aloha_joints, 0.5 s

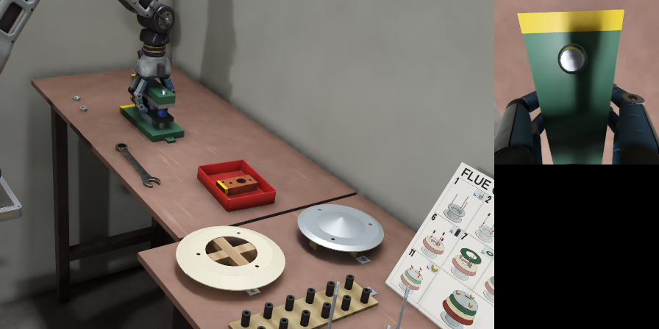R joints -13 30 101 0 49 14, 841 125 919, -1 0 -100, 100 -1 -1, 41, tips 18 -29 146, 18 28 146, -18 29 146, -18 -29 146. Torso joints 359. Camera 25 -1435 1650, 54 71 -45, 83 -55 10
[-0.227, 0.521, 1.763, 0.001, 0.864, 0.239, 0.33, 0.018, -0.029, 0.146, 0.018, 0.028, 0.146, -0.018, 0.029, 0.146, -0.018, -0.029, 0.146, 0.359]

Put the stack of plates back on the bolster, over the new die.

[-0.228, 0.513, 1.761, -0.001, 0.869, 0.242, 0.21, 0.018, 0.004, 0.131, 0.018, -0.018, 0.121, -0.018, -0.018, 0.121, -0.018, 0.018, 0.121, 0.359]
